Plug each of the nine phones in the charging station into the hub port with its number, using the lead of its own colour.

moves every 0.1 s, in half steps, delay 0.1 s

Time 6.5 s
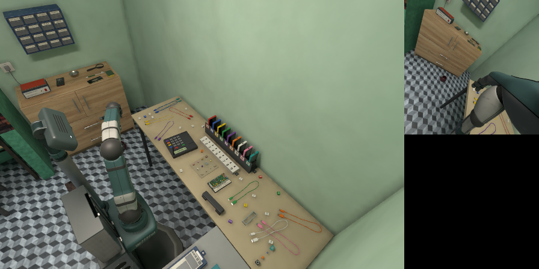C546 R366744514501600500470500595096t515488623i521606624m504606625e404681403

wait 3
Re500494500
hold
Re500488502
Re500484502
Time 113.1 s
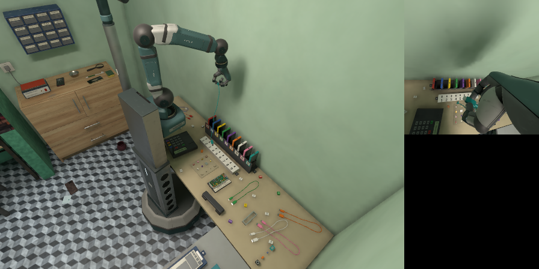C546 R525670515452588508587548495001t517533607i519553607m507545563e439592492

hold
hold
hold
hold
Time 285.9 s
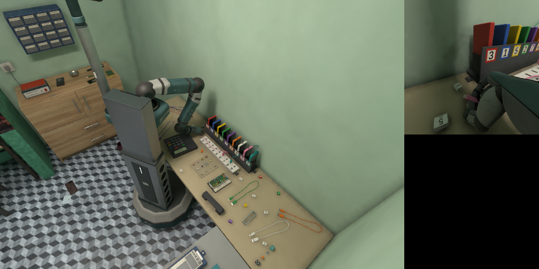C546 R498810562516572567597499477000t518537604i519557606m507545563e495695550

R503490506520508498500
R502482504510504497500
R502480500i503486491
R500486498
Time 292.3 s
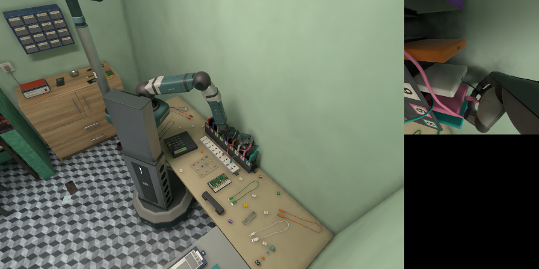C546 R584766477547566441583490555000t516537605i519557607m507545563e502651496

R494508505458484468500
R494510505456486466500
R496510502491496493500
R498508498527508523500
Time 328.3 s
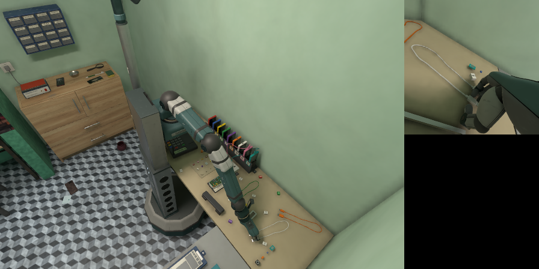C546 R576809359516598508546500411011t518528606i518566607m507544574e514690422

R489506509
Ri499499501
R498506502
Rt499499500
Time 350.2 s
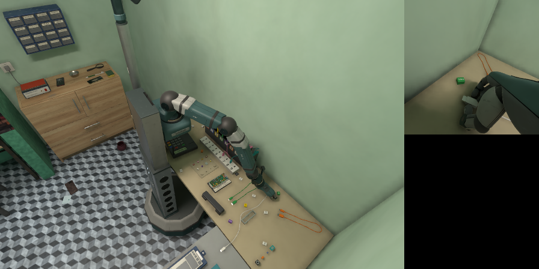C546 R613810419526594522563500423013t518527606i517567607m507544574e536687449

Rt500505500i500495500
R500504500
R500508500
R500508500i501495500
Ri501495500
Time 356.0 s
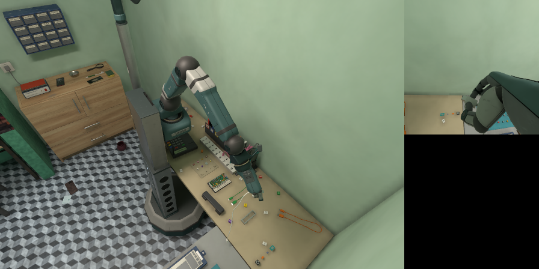C546 R561692360540592506513501401005t519533607i518559608m507546561e488606448

R488428558501490508500
R490440581503486508500t500512494i503487493
R495456601503484508500
R496468615503482508500t500514492i503485491
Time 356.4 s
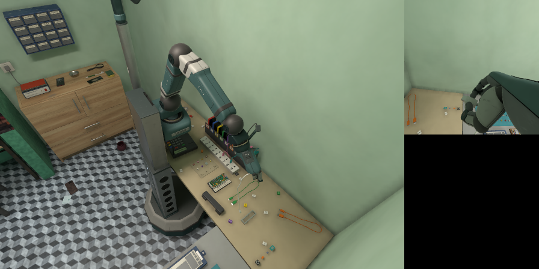C546 R558678374534594510521502402004t519533607i520559608m507545562e480599460

R497476627505480508500t501517490i501484489
R496482637507478509500t502519488i501482487
R495488643507476511500t502522486i505480485
R493494647507474511500t502524484i505478484
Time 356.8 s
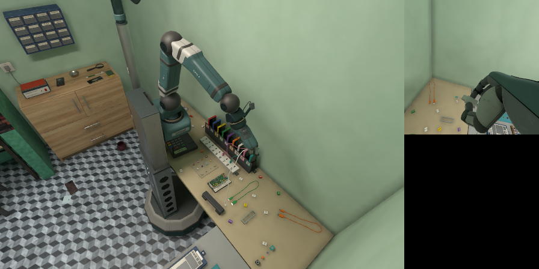C546 R556673402526595517536507407004t519533607i518559608m507545562e471593475

R491496648509474513500
R487496648512474515500
R483496649514474519500
R479498647516474522500
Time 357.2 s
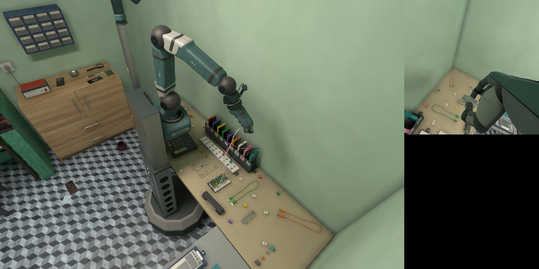C546 R552671433513595527552517416004t519533607i518559608m507545562e459592487

R473496646519474526500
R467496646517474530500
R463496645515472531500
R461498643513474531500
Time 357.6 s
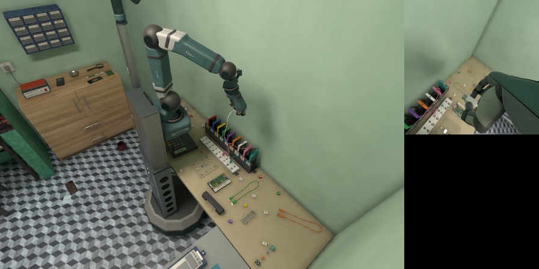C546 R544670463488591539562537431003t519533607i518559608m507545562e449592491

R458498637511474529500
R456500633507474527500
R453502630505474526500
R453504624500476522500
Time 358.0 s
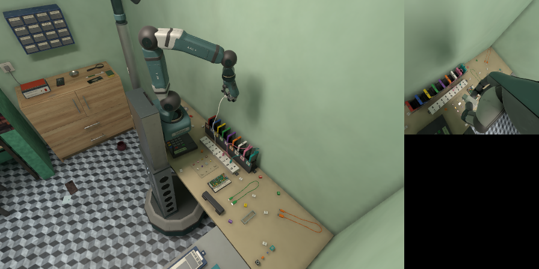C546 R534670491462584540565554446003t519533607i518559608m507545562e445593488

R454506615500476516500
R455508607497478512500
R456510601497480508500
R458510595497482506500
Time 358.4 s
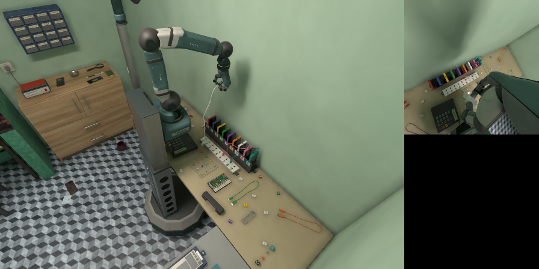C546 R522671518446579530567562459003t519534607i518559608m507545562e447593482

R461512587498484504500
R466512578498486500500
R469510568500490498500
R472510561502492496500
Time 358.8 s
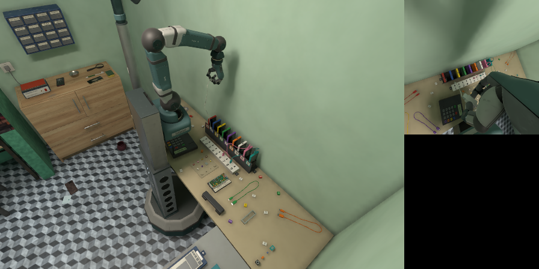C546 R514673533442578523570562464003t519534606i518559608m507545562e450593481

R477510551504494496500
R482508542504496496500
R487506532504498496500t501521486i505479486
R490504521504498498500t500518489i504483489m500501499
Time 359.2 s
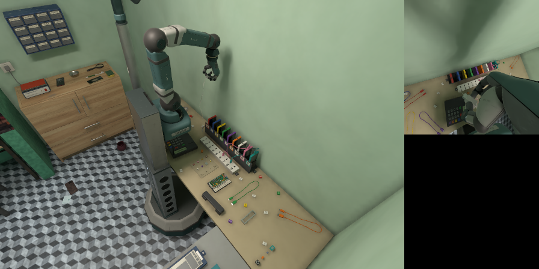C546 R509675544443579522573561469003t519534606i518559608m507545562e452592480

R494502515504498498500t500514492i503486492m500501498
R497502510504500498500t499510494i502489494
Rm499500500
Rm500499501
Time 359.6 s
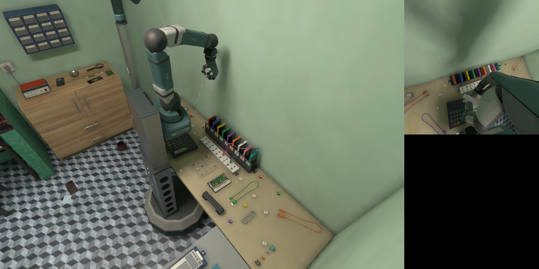C546 R508675547445580523574560470004t519533607i518559608m507546561e453592480

hold
hold
hold
hold
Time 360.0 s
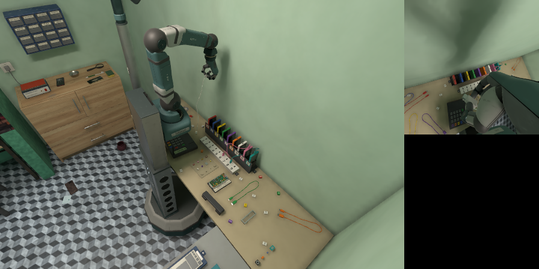C546 R508675547445580523575560470004t518533606i518559608m507545562e453592480

hold
hold
hold
hold
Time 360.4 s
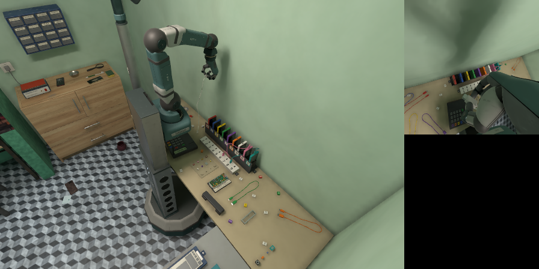C546 R508675547445580523575560470004t518533606i518559608m507545562e453592480

hold
hold
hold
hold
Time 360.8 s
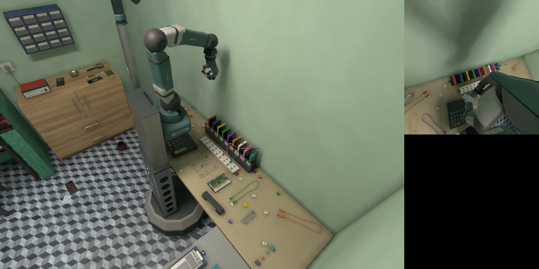C546 R508675547445580523575560470004t518533606i518559608m507545562e453592480

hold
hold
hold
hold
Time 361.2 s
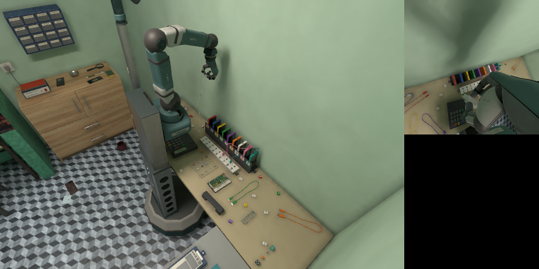C546 R508675547445580523575560470004t518533606i518559608m507545562e453592480

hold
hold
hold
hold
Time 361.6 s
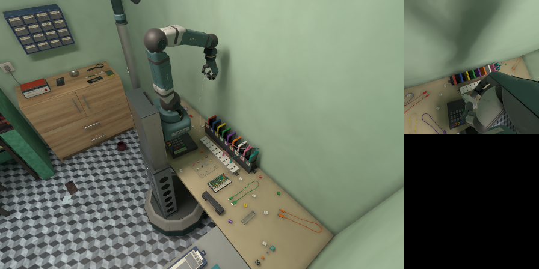C546 R508675547445580523575560470004t518533606i518559608m507545562e453592480

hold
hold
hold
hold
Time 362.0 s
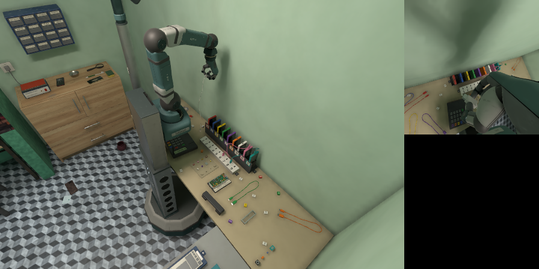C546 R508675547445580523575560470004t518533606i518559608m507545562e453592480

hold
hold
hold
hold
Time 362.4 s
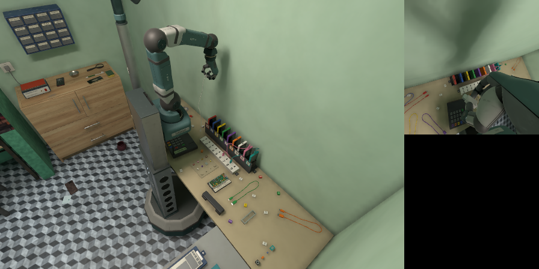C546 R508675547445580523575560470004t518533606i518559608m507545562e453592480

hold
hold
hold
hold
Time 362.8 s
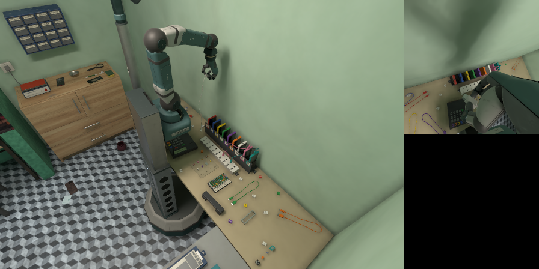C546 R508675547445580523575560470004t518533606i518559608m507545562e453592480

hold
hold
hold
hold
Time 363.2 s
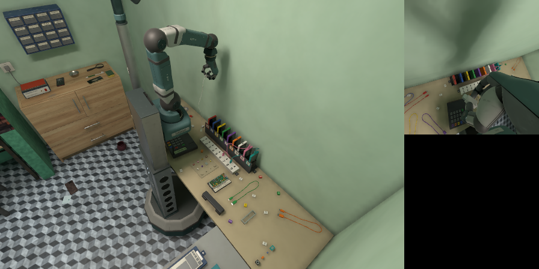C546 R508675547445580523575560470004t518533606i518559608m507545562e453592480

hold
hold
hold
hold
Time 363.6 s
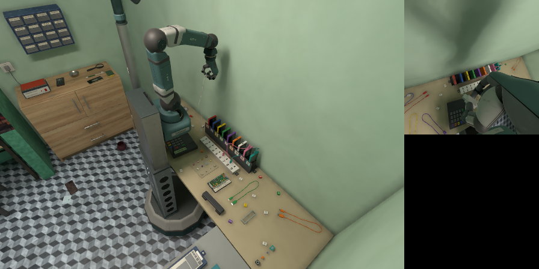C546 R508675547445580523575560470004t518533606i518559608m507545562e453592480

R500512498504486498500
R502522496505474493500
R503528494505470493500
R503530494505470491500
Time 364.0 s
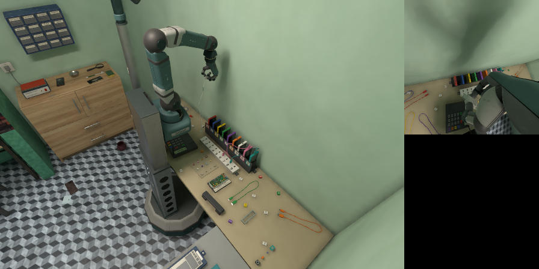C546 R508679546445581518579558482004t518533606i518559608m507545562e452592479

R503530494505468491500
R503528494503468492500
R505528491503474492500
R507526489503480494500
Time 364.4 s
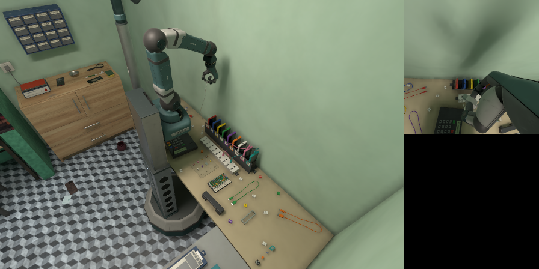C546 R509685544447584508585553503004t518533606i518559608m507545562e452592480

R508522485501486494500
R510520483502492496500
R512522481502496496500
R516528478502498496500
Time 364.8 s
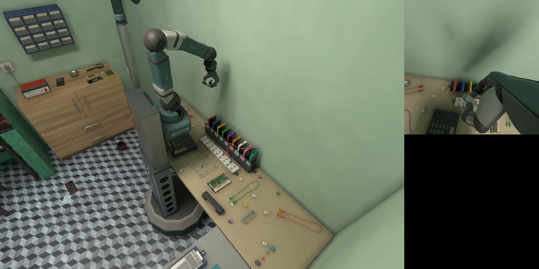C546 R511691540450587504586549511004t518533606i518559608m507545562e452592480

R519534472500498496500
R523540465498498498500
R524542463t499512493i502488494m500500501
R526544461496500500500t500514491i503486492
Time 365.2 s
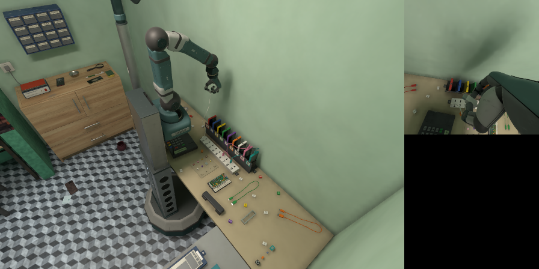C546 R515698535451587503587548512004t518533606i518559608m507545562e454592482

R526546457496498500500t500517489i503484490
R527548455496496498500t501519488i504482488
R531550449496494498500t501521486i504480486
R532552442496492498500t502523484i504478484
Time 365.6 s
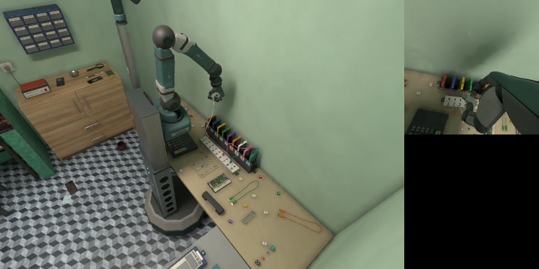C546 R520709526451587499587548512003t518533606i519559608m507545563e461592487

R534556436496488496500t502522485
R535558432495486492500t503521486
R535558428495484490500t503521487
R536558426495484488500
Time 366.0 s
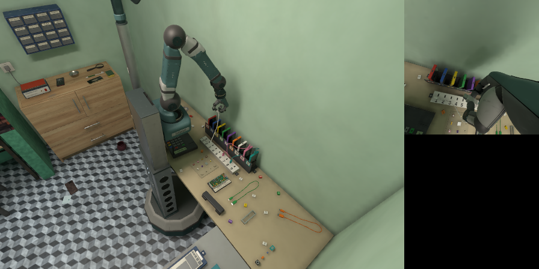C546 R528721512454589492587546519002t517535604i519559608m507545563e472593491

R536558426495482488500
R535558428493482487500
R535558428490480485500
R534558426490480483500
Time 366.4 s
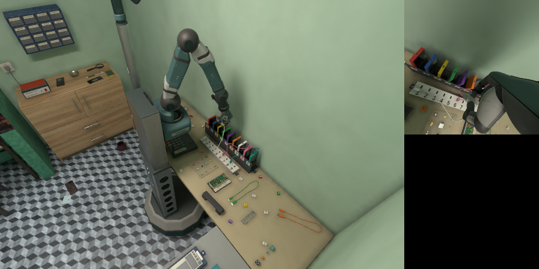C546 R536736495465592481587539529002t517535605i518559608m507545563e490597490

R537558428488480481500
R535560430486478479500
R535564434483478476500
R534570440481478470500
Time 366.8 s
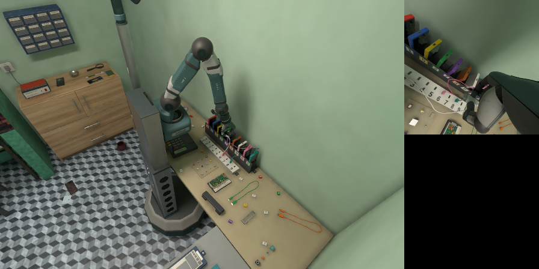C546 R543747482480593469587531538002t517535605i518559608m507545563e502603486

R533574448480478464500
R534578456478478460500
R534580460474480459500
R532582462472482459500
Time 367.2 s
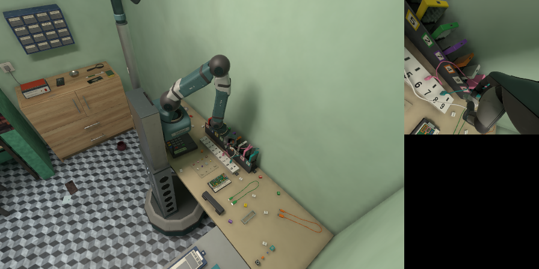C546 R553766470514587452586514549002t517535605i518559608m507545563e528626477

R530582463470484461500
R530580465470484463500t503520488i505477483
R527572473473488469500
R522564482477490476500
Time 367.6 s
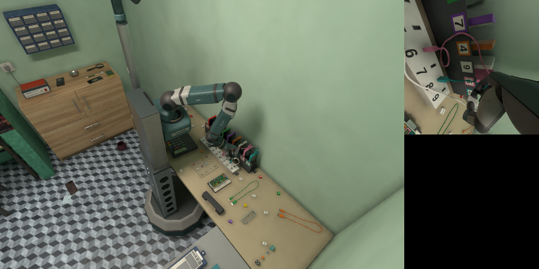C546 R559781462537570439583504556002t517535605i518559608m507545563e540651472

R519556494486494485500
R517548504493496493500t504523486i506476482
R513540509498496496500t503521488i505477485
R509532509t502517491i504480488m500500499
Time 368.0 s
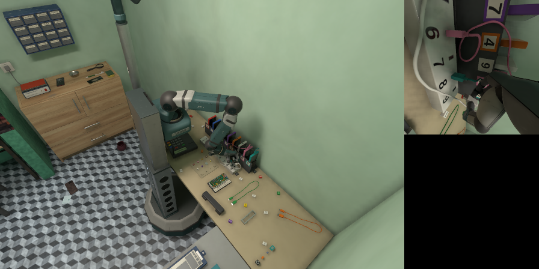C546 R563792461547560435580502559002t517535605i518559608m507545563e543670471

R505520506500498500500t502513494i503484491m500501498
R502510504t502511495i503486492m500501499
Rt502511495
Rm500500501
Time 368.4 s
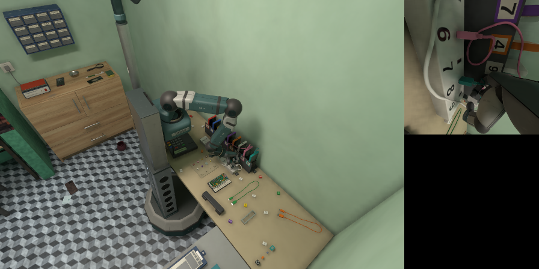C546 R564796462548560436580502560003t517534606i518559609m507546561e544676472

hold
hold
hold
hold
R502506498507504491500t502511495i503488493
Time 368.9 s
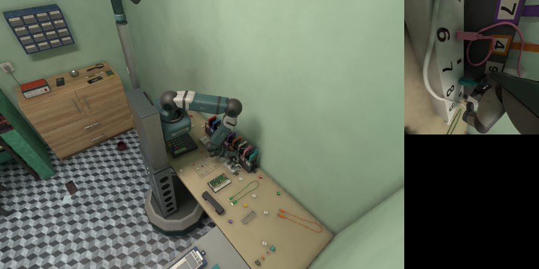C546 R565795462548560436580502560003t517534606i518559609m507546562e544676472

R502512498512508483500i502488493
R500512498509506487500t502510496i501489494
R500508498
Rt501509496
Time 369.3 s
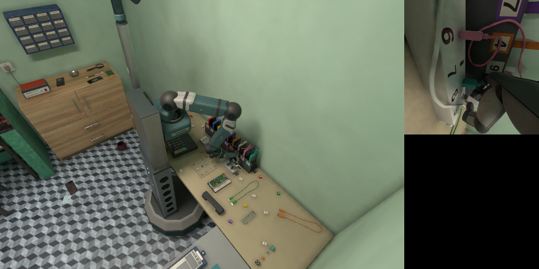C546 R565797462550559437582492557004t517534606i518559609m507546562e544681472

R498504500t501511495i502488493
R494504501t502513494i502486492
R492504501t502515493i503485491
R490506503t503516492i503483490
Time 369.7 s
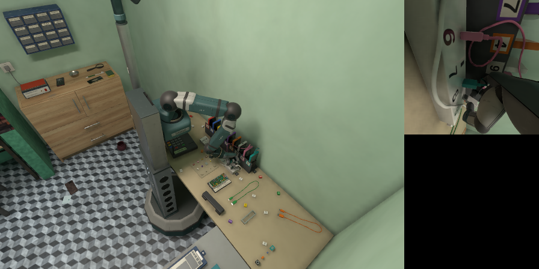C546 R564797462550559437582491557003t517534606i522558609m507546562e544681472

R490506503t503517491i499482489
R492504501t504518490i502481488
R494502501
hold
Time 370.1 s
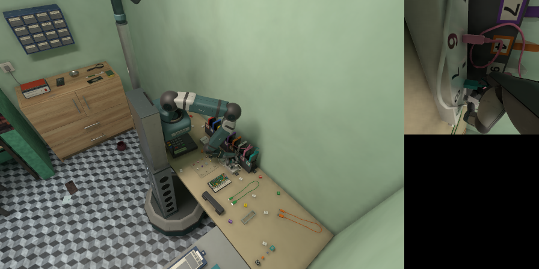C546 R564798462550559437582491557002t515535606i519559609m507546562e544682472

hold
R494502503
R494504505
R493504507502500502500
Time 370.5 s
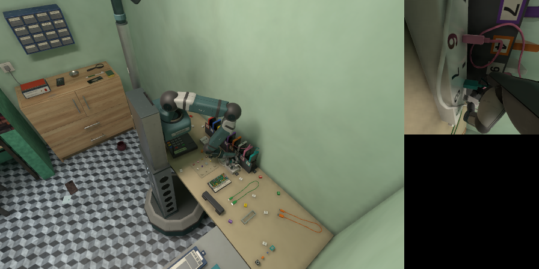C546 R564798462550559437582491557002t515535606i519559609m507546562e544682472

R493504509
R491504509502498500500
R489506509
hold
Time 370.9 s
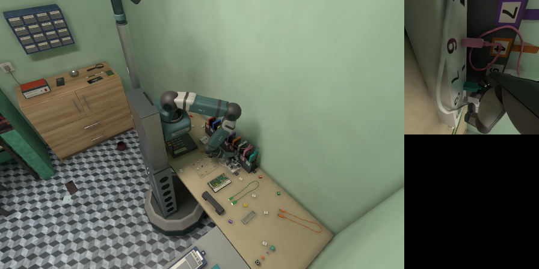C546 R563798464551560438581489557002t513535606i519559609m507546562e544683472

hold
hold
R492504501502502498500
R492504499503504492500
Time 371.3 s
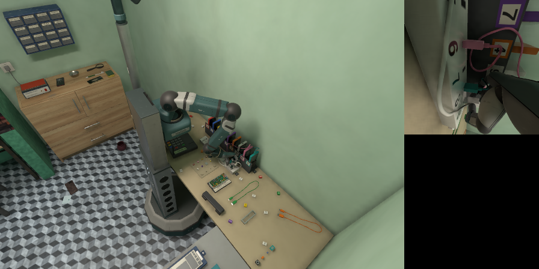C546 R563798464552560439581488557002t512535606i519559609m507546562e544684473

R492506501505502489500
R490506505503502490500
R490506505501500494500
hold
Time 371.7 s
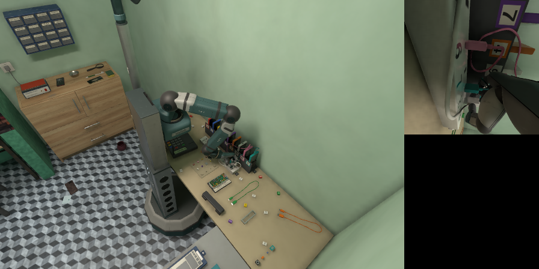C546 R563798464555557439581481555002t512535606i519559609m507546562e543687473

hold
R494504501502502498500t508519488i504480486
R494504499503502492500t508520487i504478485
R494506501503502490500t509521487
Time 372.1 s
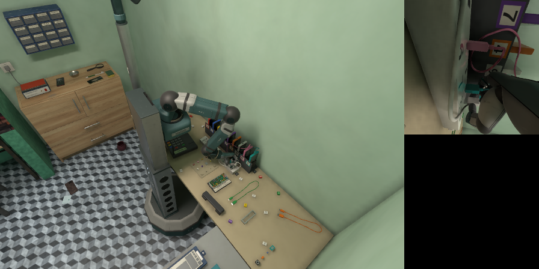C546 R563798464556556439581478555002t511535606i519558609m507546562e543689473

R492506503505502491500
R492506501517506504500
R494506501524508514500i504478484
R492506503504502504500
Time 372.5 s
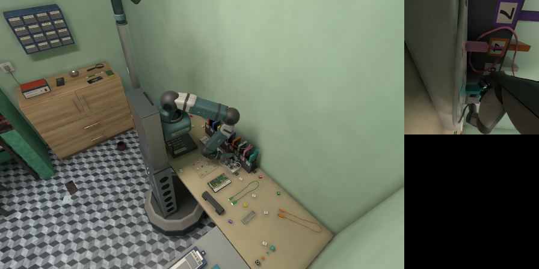C546 R563799464555560442582472550001t511536606i519558609m507546562e543691472

R492508503481494488500
R492510503468490479500
R492510503468492479500
R494510501489498495500
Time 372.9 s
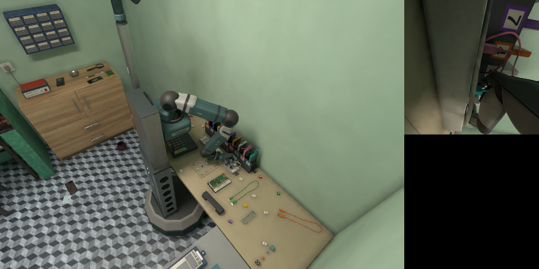C546 R563799464561549437579473556001t512536606i519559609m507546562e542695473

R499512508512500503500
R497510512513500505500
R497510510
hold
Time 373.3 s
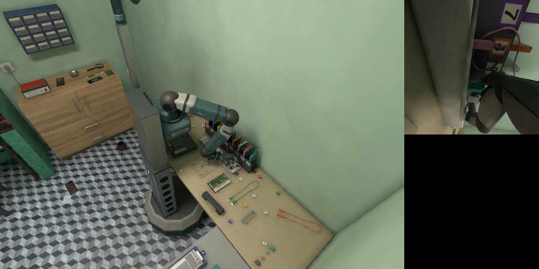C546 R563799463558555439581473553001t513536606i519559609m507546562e542693472

R495506507
hold
R494504505500500500500
R494504503502500502500
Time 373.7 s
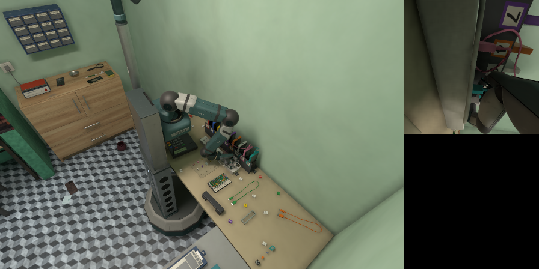C546 R563800464559554439580473553001t512536606i519559609m507546562e542694472

R496504500517506510500
R496504498530512519500
R496504498534514521500
R494504499528514517500
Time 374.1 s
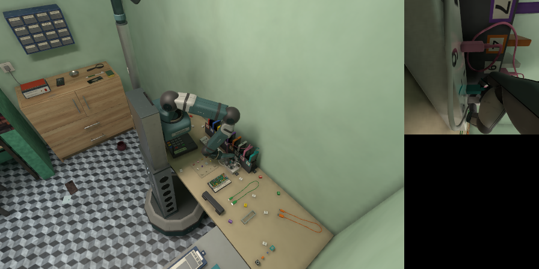C546 R563800464551567445585472545001t510536606i519558609m507546562e543689472

R494504499507504505500
R494506501483492492500
R494506503466486481500
R494506505455484477500
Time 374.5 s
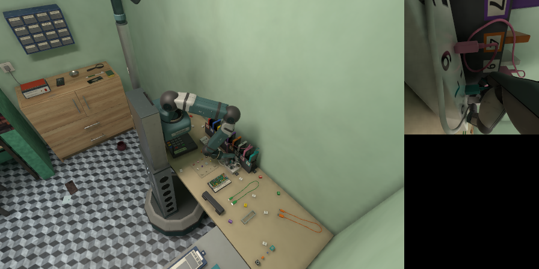C546 R563800464552565445584471545001t510536605i519558609m507546562e543687471

R492506505450486469500
R492506503456490468500
R500502500497500492500
hold
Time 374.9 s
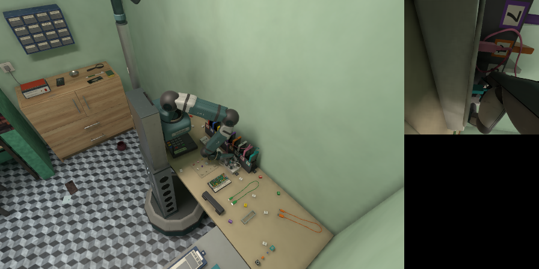C546 R563800464559554439580473553001t511536605i519558609m507546562e542693472

hold
hold
hold
Rt508519489i503480486m500499501
R500500502498500502500t507510494i502489492m500499505
